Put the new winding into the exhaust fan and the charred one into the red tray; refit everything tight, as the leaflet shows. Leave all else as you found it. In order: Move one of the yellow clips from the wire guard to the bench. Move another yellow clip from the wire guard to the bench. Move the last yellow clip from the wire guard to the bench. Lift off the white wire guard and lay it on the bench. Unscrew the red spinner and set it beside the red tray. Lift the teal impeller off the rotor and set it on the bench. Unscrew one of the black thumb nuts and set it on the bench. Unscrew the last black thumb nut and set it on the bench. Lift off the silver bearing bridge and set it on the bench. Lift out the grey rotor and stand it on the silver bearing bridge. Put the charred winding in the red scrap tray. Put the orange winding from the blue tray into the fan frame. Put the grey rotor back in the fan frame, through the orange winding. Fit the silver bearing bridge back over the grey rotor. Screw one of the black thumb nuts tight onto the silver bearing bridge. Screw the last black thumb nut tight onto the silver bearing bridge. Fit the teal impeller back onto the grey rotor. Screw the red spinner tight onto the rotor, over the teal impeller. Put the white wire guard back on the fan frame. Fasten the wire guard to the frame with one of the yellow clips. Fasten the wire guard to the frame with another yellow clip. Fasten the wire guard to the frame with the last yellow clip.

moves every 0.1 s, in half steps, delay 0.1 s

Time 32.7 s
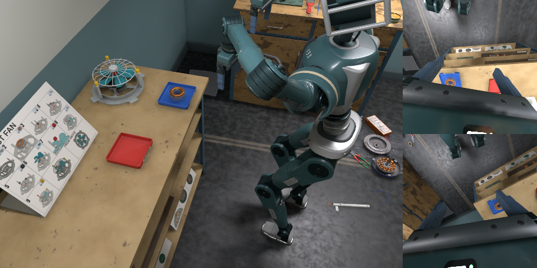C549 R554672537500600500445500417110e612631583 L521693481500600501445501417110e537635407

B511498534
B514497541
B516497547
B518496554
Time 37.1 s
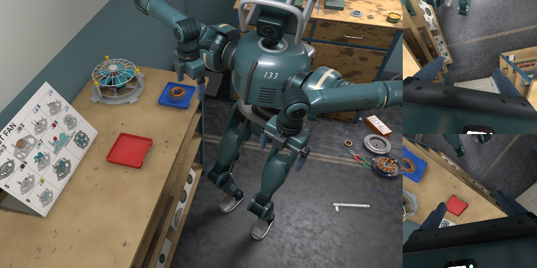C549 R485682457500600499555499416110e450638523 L552693389499600500574501433110e627635395

R443532594502524501500e482562603
R444532592502524501500e485572602
R441534593502526501500e494580598
R441534593502526501500e502588596
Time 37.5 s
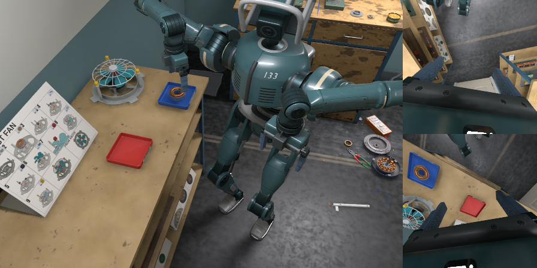C549 R473689476500600499539499408110e446651545 L552693389499600500574501433110e627635395

R441532593502526501500e510596591
R446530589502524501500
R457524570503518499500
R470516547502514501500
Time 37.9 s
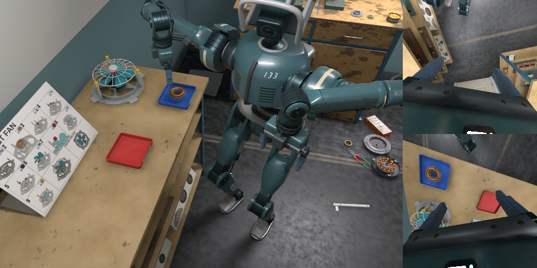C549 R461696495500600499521499402110e448670564 L552693389499600500574501433110e627635395

R477510531502510501500e515532525
R486506520e513514517
R493502508500502500500e507502508
hold
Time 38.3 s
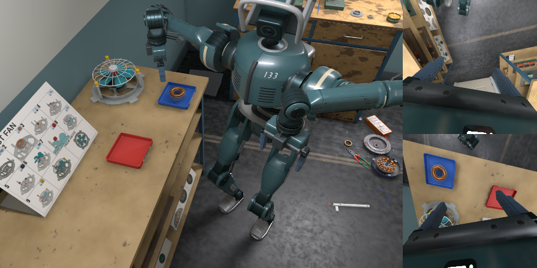C549 R457699503500600500514500401110e450679570 L552694389499600500574501433110e627635395

hold
hold
hold
hold
L504500498500498500500
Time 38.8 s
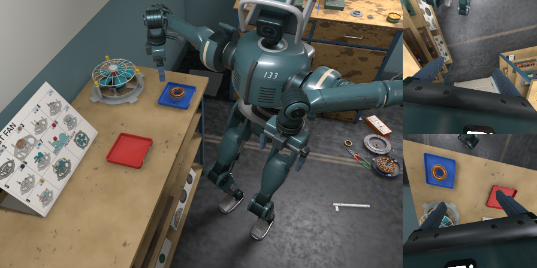C549 R456699503500600500514500401110e451679570 L552693389499600500574501433110e627635395

L508500493502496501500
L514502487502494504500
L520502482502490504500e526514503
L526504478504488505500e531516506
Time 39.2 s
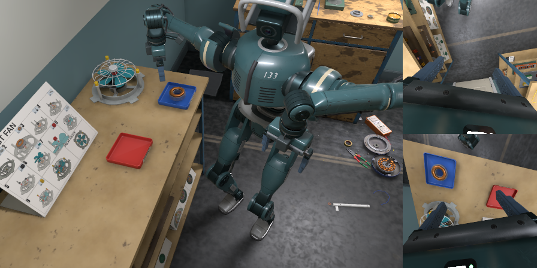C549 R456699503500600500514500401110e451679570 L554694387497600501577503436110e629637395

L530506476505486507500e538524506
L536512474507484508500e544532505
L540516475509482508500e546540504
L540522475511480509500e549548503
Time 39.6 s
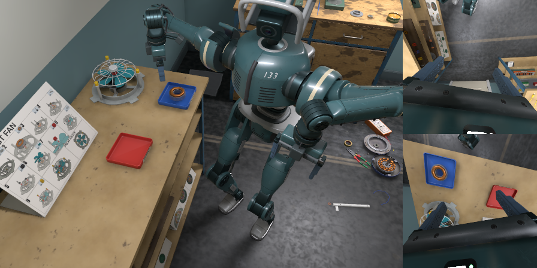C549 R456699503500600500514500401110e451679570 L561696382492600505583509445110e637642396

L538528478515482511500e549556503
L537536484516484512500e547566499
L531544490519486511500e541574496
L523552497521488512500e534578494
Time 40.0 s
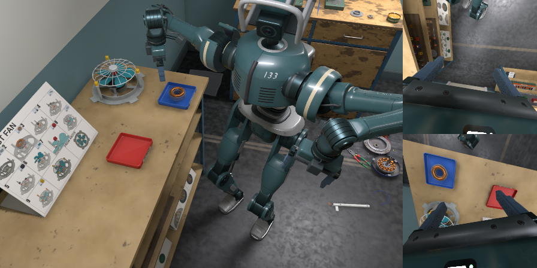C549 R456699503500600500514500401110e451679570 L569702378483597514588522457110e647654396

L511558502522492513500e527586490
L498560511522498513500e515594483
L484562519523504511500e501594478
L470562524522508513500e488592472
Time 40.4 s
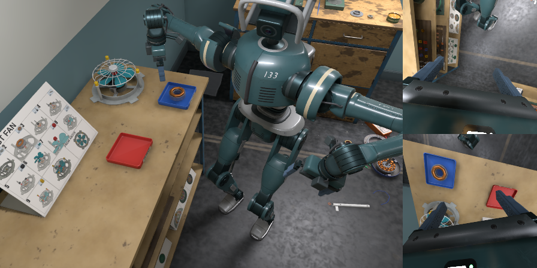C549 R457699503500600500514500401110e451679570 L570714379473592529586537465110e653672394

R499500502 L457560526520514514500e476596470
L443554527515522514500e459590463
L428546528508528514500e443576458
L417540528501534514500e429568454
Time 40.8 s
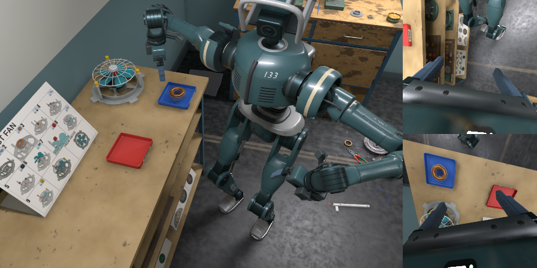C549 R457699504500600500514500401110e451679570 L560726385469584545578549461110e648691388

L411532529496536514500e418554455
L412526528490538513500e414534457
L414520529487540511500e409518458
L416516530481542510500e402504462
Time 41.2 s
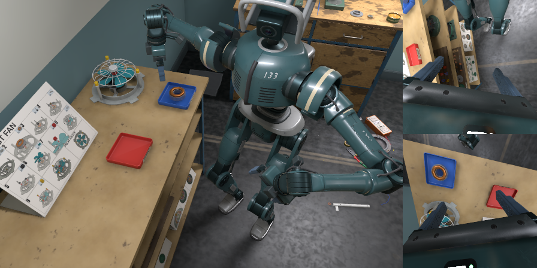C549 R456699504500600500514500401110e451679570 L542732391474583549559554440110e631703378

L418512529477542508500e402492466
L427508527476540505500e403480472
L436508523474538501500e409470477
L442506520471536502500e412462484
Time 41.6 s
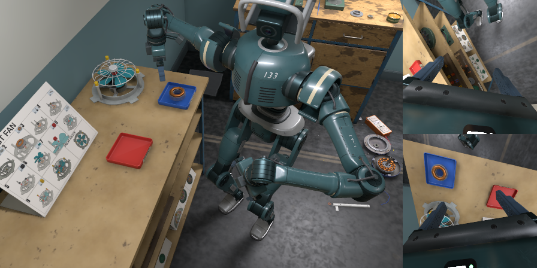C549 R456699504500600500514500401110e451679570 L526735397485590542536544418110e610701371

L447504516469534501500e421456489
L456502509470532499500e427454495
L463502504471528497500e434450499
L469500501472526496500e443452502
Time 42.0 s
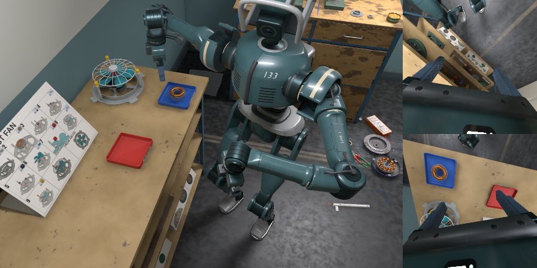C549 R456699504500600500514500401110e451679570 L515736400494597524514524404110e593693368

L473498498474522497500e451462504
L477496496478518499500e462464506
L484500495480514498500e465468508
L487498495485510498500e473472507
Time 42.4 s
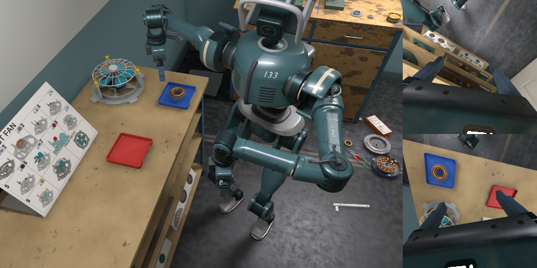C549 R456699504500600500514500401110e451679570 L510735399498600507499507400110e582684369

L491498495489508498500e484484504
Le495490501
L500500500498502499500
hold
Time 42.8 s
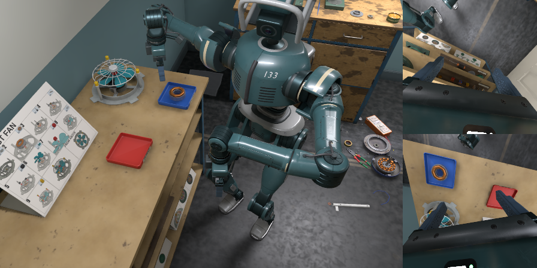C549 R456699504500600500514500401110e451679570 L509735399500600500494500400110e579680370

hold
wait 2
R498500499
R497502498498500499500
R493506496498500496500
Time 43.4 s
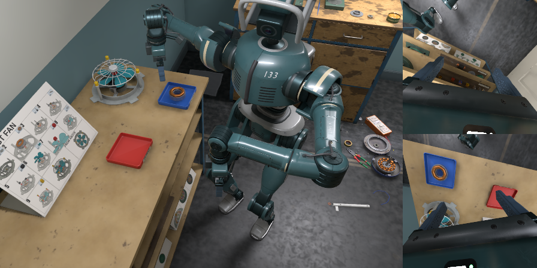C549 R456699503500600500514500401110e451679570 L508735399500600500494500400110e579680370

R490510494494500494500
R483514493492500493500
R479518492491500492500
R475520495490500490500
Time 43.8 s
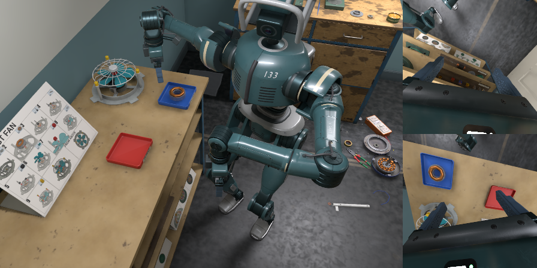C549 R454701502504600496514496401110e451682571 L508735399500600500494500400110e579680370

R470524499490502490500e509534512 Le502500501
R463528504489506491500e515532518
R459534511489508491500e523532525
R457536519491510492500e526534527
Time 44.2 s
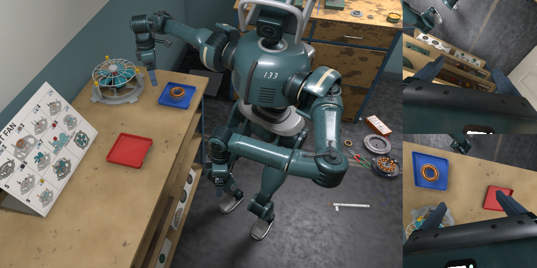C549 R448706502511599489511487401110e453689573 L509735399500600500494500400110e579680370

R453540528492512493500e529532526 L498500499
R451542541493516496500e538526534
R450544554497518498500e543518537
R451544564500518500500e544510535
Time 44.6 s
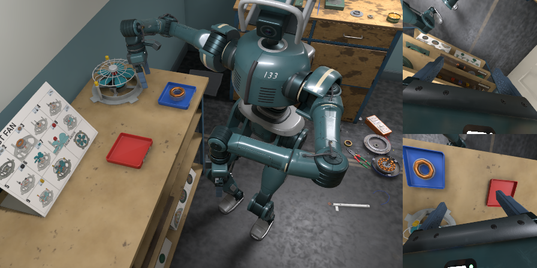C549 R438714508515597481502481402110e459695579 L508735399500600500494500400110e579680370

R452542574503518502500e548504537
R455538585507518504500e547496534
R460530593510518506500e546490532
R465522596512516507500e548480533
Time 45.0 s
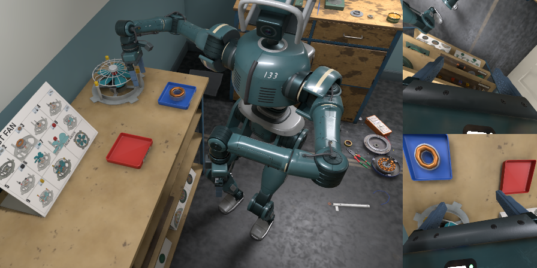C549 R429723523512597481489482402110e469696586 L508735399500600500494500400110e578680370

R473516595514514508500e544476528
R478510594517514507500e538476522
R480504586516512509500e534474517
R485500577515510506500e532472516
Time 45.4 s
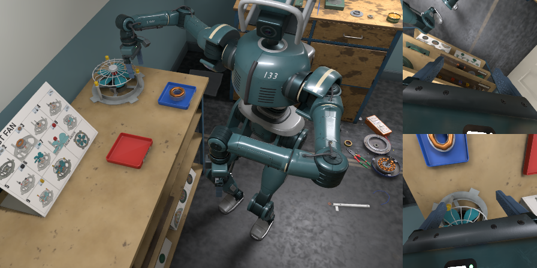C549 R423727543505599489479490403110e478692592 L508735399500600500494500400110e578680370

R490496566513506505500e527476513
R493494552511506504500e520480509
R494494538507504504500e512482507
R497496521505502503500
